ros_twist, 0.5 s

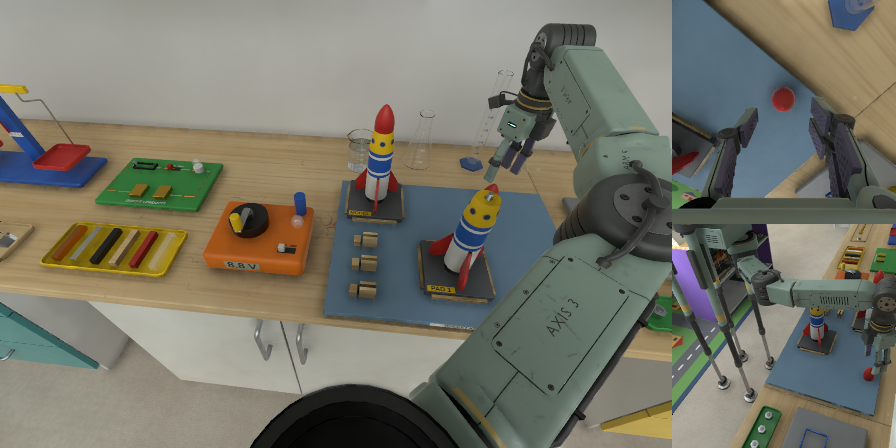R 838 -272 108, 0 0 -100, 64 -76 0, 60. Base. Camera 234 11 538, 67 10 -74, 14 -99 0

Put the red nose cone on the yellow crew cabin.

twist: {linear: {x: -0.005, y: -0.003, z: -0.096}, angular: {x: 0.00, y: 0.00, z: 0.00}}
gripper: {position: 0.060}
cmd_vel: {linear: {x: 0.000, y: 0.000}, angular: {z: 0.000}}
